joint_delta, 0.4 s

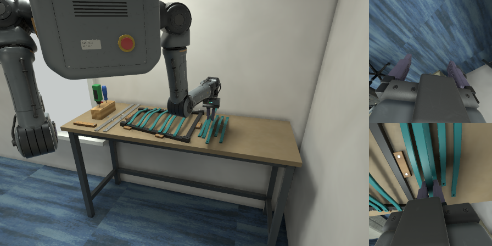R joints 2 2 51 93 -2 -96 -11, 300 -563 88, 0 0 -100, -61 -79 0, 17. L joints -29 -4 9 128 4 -99 -14, 259 294 133, 0 0 -100, 0 -100 0, 94. Torso joints 584. Base. Camera -797 54 641, 84 -34 -42, -38 -93 0

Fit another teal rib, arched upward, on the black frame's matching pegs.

R450451379576530496591484 L500499500500500500499500 B500500500
